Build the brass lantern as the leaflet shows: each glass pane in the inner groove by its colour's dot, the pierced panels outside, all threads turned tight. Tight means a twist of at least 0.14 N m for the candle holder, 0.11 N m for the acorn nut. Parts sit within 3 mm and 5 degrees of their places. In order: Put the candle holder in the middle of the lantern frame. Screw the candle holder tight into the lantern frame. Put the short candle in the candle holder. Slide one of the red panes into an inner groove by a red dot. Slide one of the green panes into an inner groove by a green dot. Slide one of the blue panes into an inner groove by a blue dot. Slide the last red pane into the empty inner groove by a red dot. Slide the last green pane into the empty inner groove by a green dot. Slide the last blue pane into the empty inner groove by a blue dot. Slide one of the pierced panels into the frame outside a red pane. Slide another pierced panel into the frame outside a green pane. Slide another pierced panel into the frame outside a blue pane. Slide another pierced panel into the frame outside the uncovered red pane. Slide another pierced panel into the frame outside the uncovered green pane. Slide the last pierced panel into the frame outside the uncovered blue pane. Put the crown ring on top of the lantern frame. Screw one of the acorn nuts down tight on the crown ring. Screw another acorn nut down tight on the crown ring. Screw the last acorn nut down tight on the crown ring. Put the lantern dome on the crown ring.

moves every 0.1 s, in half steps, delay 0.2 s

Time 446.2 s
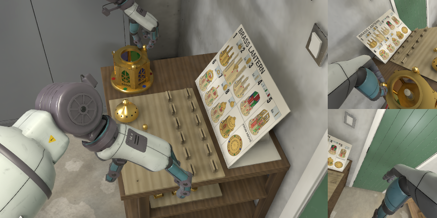C549 R493671352500600500599500486119t521486652i530630654m506630655e395632266 L488743545501600501406501535002t523458653i524426655m508446588e361659595

L500500500498554502500t499482494m500500496
L502500500498556502500
L502500500498558500500m500500496
L502500500500556500500
L500502500500548502500m500500497
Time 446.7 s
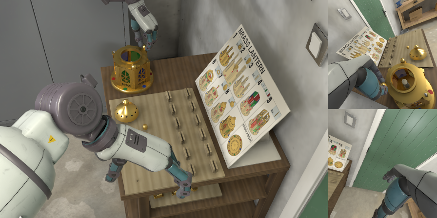C549 R493671352500600500599500486119t521486652i530630654m506630655e395632266 L488743545501600500432501573002t525458653i524426655m509446583e366662593

L502500500500538502500t497482494m500499498
L502500502500520500500
L502502502
hold
Lt495482494m500499499
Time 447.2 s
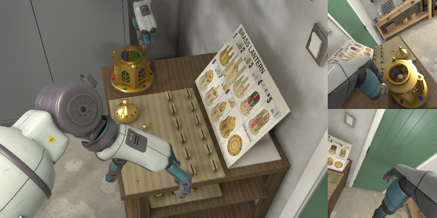C549 R493671352500600500599500486119t521486652i530630654m506630655e395632266 L488743545501600500454501589002t526458653i524427654m509445579e371665590

Lt496488496i502512496m500500499
L502498502500498502500t499497499i500503499m500501500
L502496502500494502500t500501500i500499500m500501501
L500496502502486500500
L498496502502476500500t500501500i500499500
L498498502500460500500i500499500
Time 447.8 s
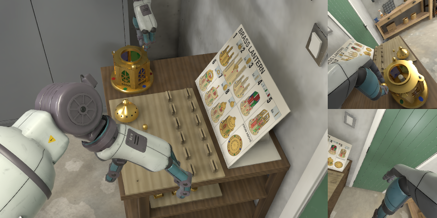C549 R493671352500600500599500486119t521486652i530630654m506630655e395632266 L488742545501600500451501587004t526459653i524425655m509445579e371664591

L500498500500446500500t500503500i500497500
L498500500500442498500i499497500e467474518
L498500500500442498500m500500501e468482514
L498500498500442498500t498501500i500498500m500502504e467512508
L502498498502442498500t497501500i500499500m500501508e470538501
